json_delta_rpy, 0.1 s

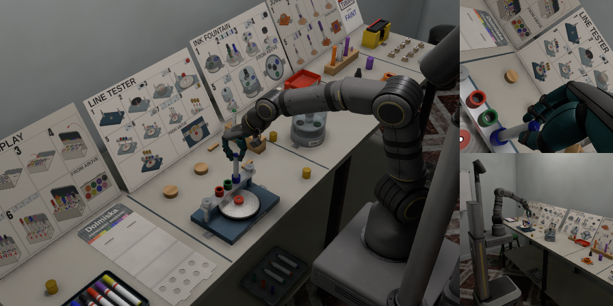R 492 94 1006, -3 -6 -100, 98 21 -4, 9, tips 13 26 105, 21 47 106, 5 48 106. Base. Camera -228 975 1920, 50 -60 -62, -77 -64 -1

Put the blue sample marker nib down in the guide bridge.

{"arm": {"position": {"x": 0.3, "y": -0.3, "z": -6.4}, "grip": 0.00}}
